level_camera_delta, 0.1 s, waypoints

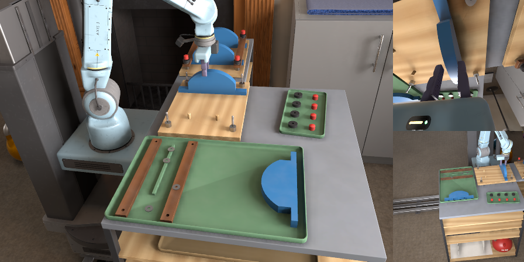R -2 548 1140, 0 100 0, 20 0 98, 29. Base. Camera 654, -4 58 82, 100 6 0

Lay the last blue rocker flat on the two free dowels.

R504479495501500500500 B500500500
